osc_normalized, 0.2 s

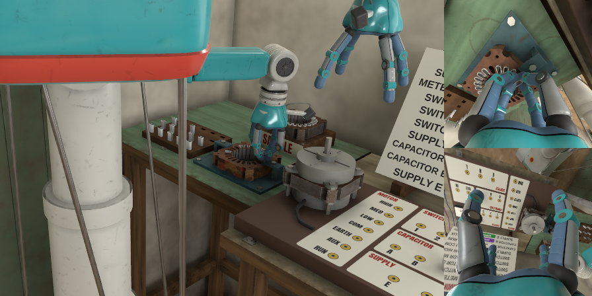R 418 -7 322, 0 0 -100, 0 100 0, 126, tips 0 -73 123, 72 0 123, 0 72 123, -72 0 123. L 401 313 55, -5 2 -100, 52 -86 -4, 7, tips 0 10 122, 7 0 122, 0 -10 122, -8 0 123. Base. Camera -24 -689 534, 28 87 -40, 96 -28 6

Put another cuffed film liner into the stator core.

[0.000, 0.000, 0.000, 0.000, 0.000, 0.000, -1.00, 0.000, 0.000, 0.000, 0.000, 0.000, 0.000, 0.000, 0.000, 0.000, 0.000, 0.000, 0.000, 0.018, -0.002, 0.037, 0.000, 0.000, 0.000, 1.00, 0.000, 0.127, 0.093, 0.164, 0.000, 0.133, -0.006, -0.183, 0.145, -0.184, 0.000, 0.158, 0.000, 0.000, 0.000]
